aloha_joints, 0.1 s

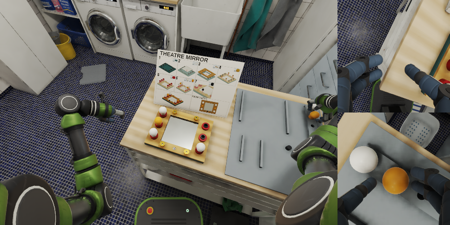R joints 52 44 47 36 -64 93, 566 -765 58, 11 -32 -94, -94 -34 0, 50, tips 0 -34 146, 12 33 147, -12 33 147. L joints 21 5 115 59 -109 94, 509 249 112, 28 -19 -94, 5 -98 21, 32, tips 0 25 146, 12 -24 147, -12 -24 146. Torso joints 640. Base. Head 0 57. Camera 103 -2 792, 54 0 -84, 0 -100 0
[0.371, 0.084, 2.002, 1.031, -1.903, 1.636, 0.25, 0.000, 0.025, 0.146, 0.012, -0.024, 0.147, -0.012, -0.024, 0.146, 0.902, 0.772, 0.820, 0.626, -1.121, 1.620, 0.39, 0.000, -0.034, 0.146, 0.012, 0.033, 0.147, -0.012, 0.033, 0.147, 0.640, 0.000, 0.000, 0.000, 0.001, 1.000]

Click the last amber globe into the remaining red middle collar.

[0.371, 0.084, 2.002, 1.031, -1.903, 1.636, 0.25, 0.000, 0.025, 0.146, 0.012, -0.024, 0.147, -0.012, -0.024, 0.146, 0.902, 0.772, 0.820, 0.626, -1.121, 1.620, 0.28, 0.000, -0.022, 0.143, 0.012, 0.024, 0.145, -0.012, 0.023, 0.145, 0.640, 0.000, 0.000, 0.000, 0.000, 1.000]
